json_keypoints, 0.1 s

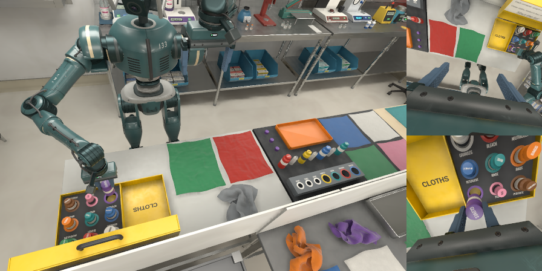R 525 -249 145, 3 0 -100, -1 -100 0, 36. L 480 115 620, 0 0 -100, 0 -100 0, 110. Base. Camera 962 -88 961, -57 28 -77, 30 95 13
{"right": {"points": [521.0, -248.3, 265.4, 525.2, -220.9, 145.4, 524.6, -276.9, 145.6]}, "left": {"points": [479.6, 115.3, 739.6, 479.9, 50.3, 619.6, 479.7, 180.3, 619.6]}, "base": [0.0, 0.0, 0.000]}

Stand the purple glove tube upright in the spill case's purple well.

{"right": {"points": [524.1, -252.8, 238.2, 528.7, -228.2, 118.1, 528.3, -279.4, 118.5]}, "left": {"points": [479.8, 115.4, 739.5, 480.1, 50.3, 619.5, 479.8, 180.3, 619.5]}, "base": [-0.1, 0.0, 0.000]}
